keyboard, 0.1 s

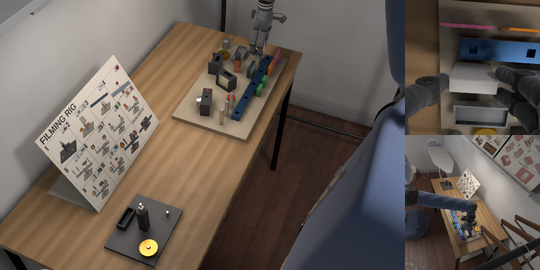R 238 1066 1477, 0 100 0, -41 0 -91, 55, tips 0 -40 176, 15 38 178, -15 39 178. Base. Camera 1156, 0 73 68, 100 0 0

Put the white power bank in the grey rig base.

> x19 thumb 0 4 -2 index 0 -4 -1 middle 0 -4 -1
